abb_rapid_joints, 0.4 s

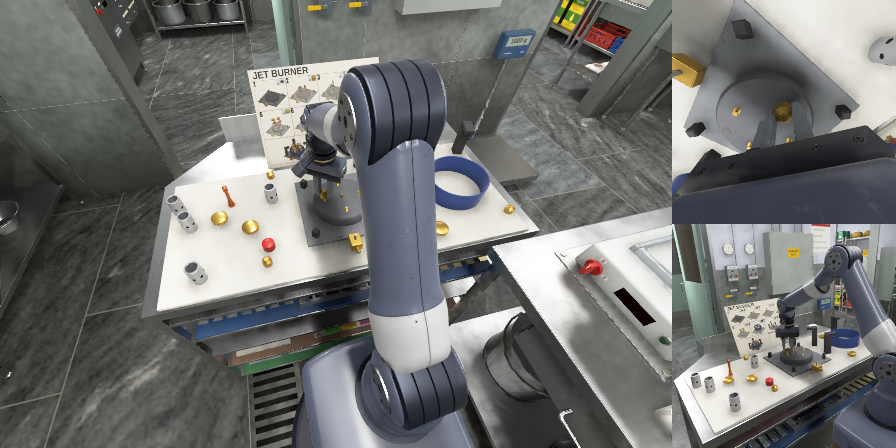R joints -4 39 77 0 63 -140, 557 34 84, 0 1 -100, 59 81 1, 24. Torso joints 479. Base. Head -14 52. Camera 14 135 647, 60 -15 -79, -24 -97 0
MoveAbsJ [-3.7,39.5,76.9,0.4,63.3,-140.3], vmax, fine, tool0;
g_MoveTo 23.8;
Set_torso [478.9];
Set_base [0.0,0.0,0.0];
Set_head [-14.0,52.1];

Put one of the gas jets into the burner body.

MoveAbsJ [-3.6,40.1,77.5,0.4,62.1,-140.4], vmax, fine, tool0;
g_MoveTo 0.0;
